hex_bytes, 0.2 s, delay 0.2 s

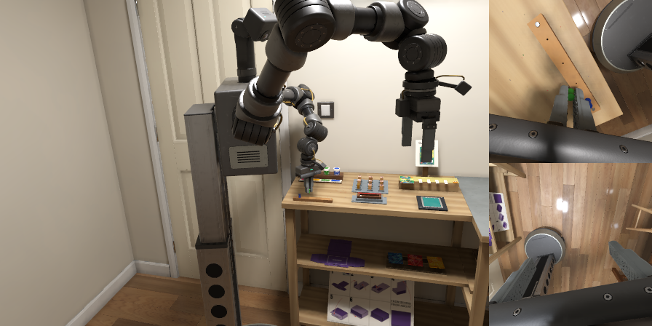R 365 277 834, 0 100 0, -5 0 -100, 110. L 242 710 1652, 0 100 0, -90 0 -44, 9. Base. Camera 1611, -3 32 95, 100 8 0

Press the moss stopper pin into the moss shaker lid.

8008008008008008000006B3631791800800800FEF800800800
